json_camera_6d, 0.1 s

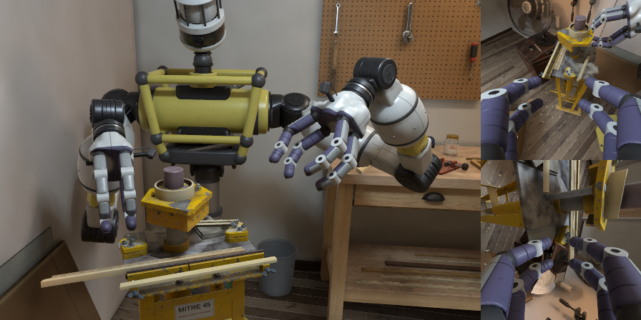R -289 132 1020, 25 78 -58, 18 -63 -76, 40, tips 30 -33 234, 29 32 235, -29 32 234, -29 -32 234. L 149 22 1061, -62 75 -24, -57 -21 80, 100, tips 29 69 235, 29 -57 235, -29 -57 235, -29 57 235. Camera 476, 1 -96 -28
{"right": {"position": [-0.289, 0.132, 1.020], "rotation": [0.949, -0.087, 0.302, 0.184, -0.625, -0.758], "gripper": 0.040, "thumb": [0.030, -0.033, 0.234], "index": [0.029, 0.032, 0.235], "middle": [-0.029, 0.032, 0.234], "ring": [-0.029, -0.032, 0.234]}, "left": {"position": [0.149, 0.022, 1.061], "rotation": [-0.546, -0.628, -0.554, -0.568, -0.209, 0.796], "gripper": 0.100, "thumb": [0.029, 0.069, 0.235], "index": [0.029, -0.057, 0.235], "middle": [-0.029, -0.057, 0.235], "ring": [-0.029, 0.057, 0.235]}}

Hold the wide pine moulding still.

{"right": {"position": [-0.315, 0.142, 0.981], "rotation": [0.960, -0.070, 0.272, 0.191, -0.546, -0.816], "gripper": 0.043, "thumb": [0.030, -0.035, 0.234], "index": [0.029, 0.034, 0.235], "middle": [-0.029, 0.034, 0.234], "ring": [-0.029, -0.034, 0.234]}, "left": {"position": [0.149, 0.054, 1.039], "rotation": [-0.585, -0.627, -0.514, -0.530, -0.185, 0.828], "gripper": 0.080, "thumb": [0.029, 0.058, 0.235], "index": [0.029, -0.045, 0.235], "middle": [-0.029, -0.045, 0.235], "ring": [-0.029, 0.045, 0.235]}}
